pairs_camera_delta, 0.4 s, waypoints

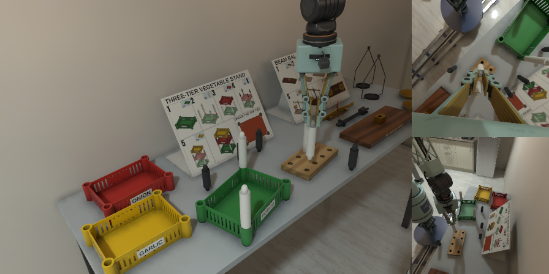R 337 -58 1017, 9 86 49, -97 -3 24, 14. Base. Camera 683, -9 -87 -48

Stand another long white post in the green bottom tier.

position x=-81 y=+25 z=-82 rotation rx=-0.6 ry=-0.2 rz=+0.3 grip=-14 | base forward=+0 left=+0 turn_left=+0.0
